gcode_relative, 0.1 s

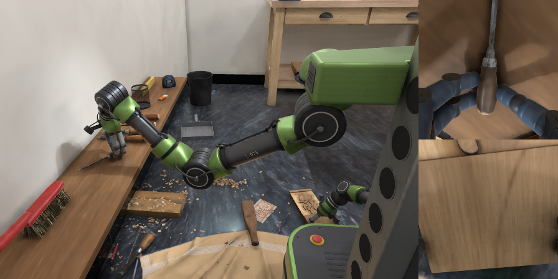R 465 11 19, 11 2 -99, 23 -97 0, 121, tips 0 -69 145, 12 69 146, -12 69 146. L 227 846 545, 2 -2 -100, 70 71 0, 15, tips 0 16 143, 12 -17 145, -12 -17 146. Camera -628 422 1090, 87 10 -49, 10 -99 -2

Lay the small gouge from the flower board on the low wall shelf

T1 G91 G1 X0.0 Y0.0 Z0.0 A0.0 B0.0 C0.0 S106.3
T2 G91 G1 X0.3 Y-0.2 Z-1.6 A0.0 B0.0 C0.0 S0.5
T2 M100 (index) 0.0 1.3 -0.5
